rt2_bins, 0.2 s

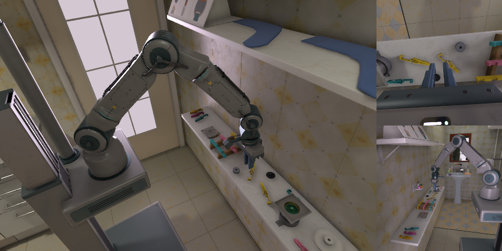R 531 -275 108, 5 0 -100, 11 99 1, 16. Base. Camera 72 -727 768, 35 73 -59, 86 -50 -10

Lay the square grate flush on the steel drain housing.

0 127 167 125 128 131 128 219 128 128 128
